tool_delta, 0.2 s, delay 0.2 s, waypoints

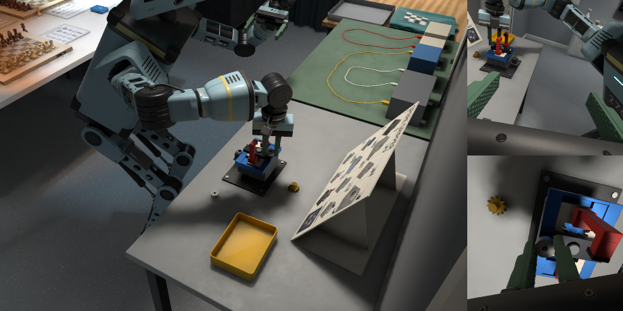R 111 763 895, 0 100 0, -100 0 8, 22. L 102 609 1364, -43 21 -88, -90 -4 44, 110. Base. Camera 870, 0 66 75, 100 0 0

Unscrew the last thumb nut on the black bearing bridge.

R501501501500500396492 L500500500 B500500500
